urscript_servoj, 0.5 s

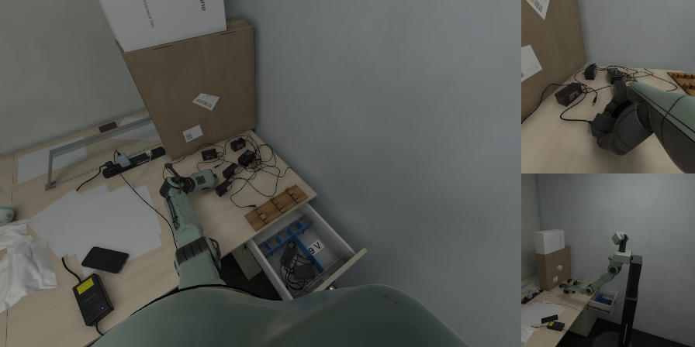R joints 9 34 49 -47 -61 122, 776 -242 203, 55 -13 -83, -23 -97 0, 30, tips 19 30 149, 30 80 150, 9 79 150, -13 49 70. Torso joints 642. Base. Head -39 50. Camera 90 -48 1040, 49 -40 -77, -63 -78 0
servoj([0.1517, 0.5858, 0.8588, -0.8128, -1.0698, 2.1220])
rq_move(188)
set_thumb([0.019, 0.030, 0.149])
set_index([0.030, 0.080, 0.150])
set_middle([0.009, 0.079, 0.150])
set_ring([-0.013, 0.049, 0.070])
set_torso([0.642])
set_base([0.000, 0.000, 0.0000])
set_head([-0.6800, 0.8810])

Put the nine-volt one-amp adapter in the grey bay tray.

servoj([0.1532, 0.5389, 1.0514, -0.7923, -1.1462, 2.0456])
rq_move(220)
set_thumb([0.022, 0.061, 0.139])
set_index([0.029, 0.065, 0.146])
set_middle([0.008, 0.065, 0.145])
set_ring([-0.013, 0.052, 0.068])
set_base([0.000, 0.000, -0.0002])
